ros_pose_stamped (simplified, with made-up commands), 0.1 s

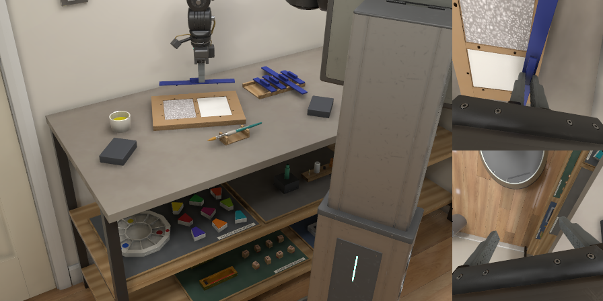R 314 42 945, 0 0 -100, 0 100 0, 110. L 313 703 893, 0 0 -100, 84 54 0, 11. Base. Camera -1079 -151 1661, 73 40 -55, 48 -88 0
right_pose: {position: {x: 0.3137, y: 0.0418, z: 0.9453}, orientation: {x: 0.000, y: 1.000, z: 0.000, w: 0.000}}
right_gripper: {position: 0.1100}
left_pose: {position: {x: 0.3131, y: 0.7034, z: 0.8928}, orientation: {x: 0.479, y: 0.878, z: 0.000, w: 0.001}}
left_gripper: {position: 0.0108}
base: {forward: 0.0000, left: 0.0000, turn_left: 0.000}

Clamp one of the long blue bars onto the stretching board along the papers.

right_pose: {position: {x: 0.3138, y: 0.0418, z: 0.9452}, orientation: {x: -0.001, y: 1.000, z: 0.000, w: 0.001}}
left_pose: {position: {x: 0.3065, y: 0.7124, z: 0.8730}, orientation: {x: 0.448, y: 0.894, z: 0.003, w: -0.002}}
left_gripper: {position: 0.0000}
